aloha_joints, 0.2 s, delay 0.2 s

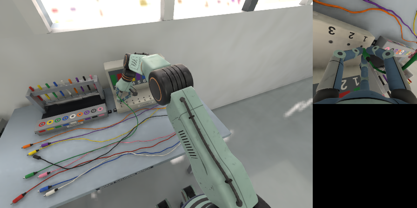R joints -4 47 55 26 67 -88, 641 146 84, 4 42 -91, 14 90 42, 10, tips 0 -14 145, 12 6 145, -12 5 145. Torso joints 233. Base. Camera 47 177 631, 62 -29 -73, -42 -91 0
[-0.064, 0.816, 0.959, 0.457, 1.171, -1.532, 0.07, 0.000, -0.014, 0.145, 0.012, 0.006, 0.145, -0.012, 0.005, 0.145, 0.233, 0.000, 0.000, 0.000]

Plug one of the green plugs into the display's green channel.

[-0.076, 0.839, 0.945, 0.429, 1.161, -1.512, 0.00, 0.000, -0.001, 0.138, -0.007, -0.004, 0.133, 0.007, -0.004, 0.133, 0.233, 0.000, 0.000, 0.000]
